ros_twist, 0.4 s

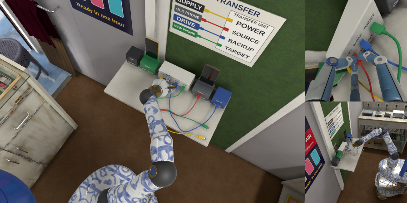R 680 48 43, 76 -2 -65, -65 -1 -76, 6, tips 0 -5 140, 14 3 144, -13 2 144. Base. Camera 127 -157 1089, 37 19 -91, 48 -88 1

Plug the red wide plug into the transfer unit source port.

twist: {linear: {x: 0.008, y: -0.001, z: 0.000}, angular: {x: 0.00, y: -0.01, z: 0.01}}
gripper: {position: 0.000}
thumb: {thumb_x: 0.000, thumb_y: 0.000, thumb_z: 0.000}
index: {index_x: 0.000, index_y: 0.000, index_z: 0.000}
middle: {middle_x: 0.000, middle_y: 0.000, middle_z: 0.000}
cmd_vel: {linear: {x: 0.000, y: 0.000}, angular: {z: 0.000}}
